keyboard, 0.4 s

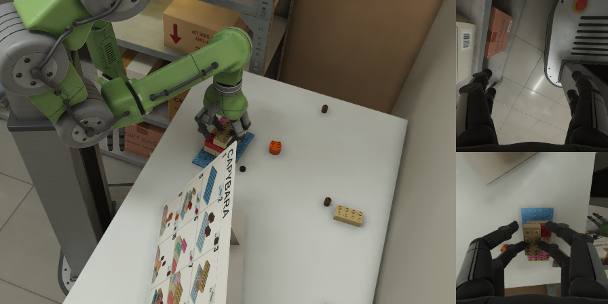R 43 893 745, -1 100 -1, -88 0 47, 42, tips 18 -29 146, 18 29 146, -18 18 145, -18 -17 145. L -289 1291 1083, -9 99 12, 8 13 -99, 126, tips 18 74 147, 18 -74 147, -18 -74 147, -18 74 147. Base. Camera 1815, 5 79 61, 100 -6 0

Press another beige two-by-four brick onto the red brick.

R> f12
